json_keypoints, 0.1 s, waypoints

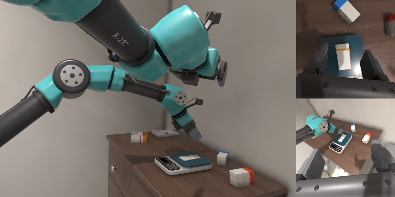R 499 -262 1339, 89 29 -36, 26 -96 -11, 94. L 821 -58 1081, 46 -38 -80, -63 -78 0, 66. Camera -21 -565 1353, 73 67 -13, 68 -74 4
{"right": {"points": [392.4, -296.2, 1381.3, 484.0, -207.1, 1345.0, 514.2, -316.3, 1332.1]}, "left": {"points": [766.2, -12.8, 1177.1, 794.2, -91.5, 1080.9, 848.5, -24.8, 1080.6]}}

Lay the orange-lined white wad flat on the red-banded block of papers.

{"right": {"points": [392.4, -296.1, 1381.2, 483.9, -206.9, 1344.9, 514.1, -316.1, 1332.0]}, "left": {"points": [762.8, -14.6, 1136.3, 792.0, -91.7, 1039.9, 844.0, -28.3, 1039.8]}}
